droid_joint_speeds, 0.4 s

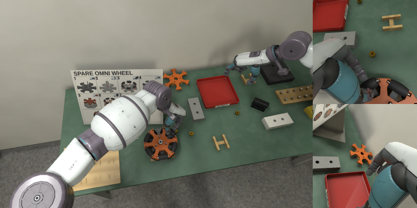R joints 149 68 -111 96 109 -55 -16, 780 -383 992, 1 0 -100, 77 64 1, 56, tips 22 6 153, 21 110 154, 9 54 92. L joints 134 28 -102 93 111 -69 -10, 697 -16 882, -28 31 -91, -22 90 37, 7, tips 23 -38 153, 24 -76 155, 9 -56 78. Torso joints 314. Base. Camera 396 148 1687, 48 -16 -86, -36 -93 -3

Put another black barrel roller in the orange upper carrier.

[0.00, 0.00, 0.00, 0.00, 0.00, 0.00, 0.00, 0.53, 0.000, 0.000, 0.000, 0.000, 0.000, 0.000, 0.000, 0.000, 0.000, -0.02, 0.00, -0.01, 0.00, -0.02, 0.02, 0.01, 1.00, 0.000, 0.000, 0.000, 0.000, 0.000, 0.000, 0.000, 0.000, 0.000, 0.000, 0.000, 0.000, 0.000]
